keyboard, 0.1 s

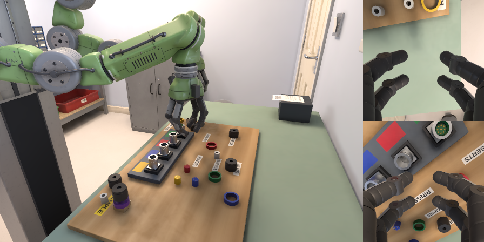R 9 283 594, 0 100 0, 85 0 53, 24, tips 18 -20 147, 18 20 147, -18 20 146, -18 -20 146. L 38 267 884, 0 100 0, -85 0 53, 40, tips 18 28 147, 18 -28 147, -18 -28 146, -18 28 147. Base. Camera 374, -1 40 91, 100 2 0

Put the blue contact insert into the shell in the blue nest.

R> d4 f2 s20 q1
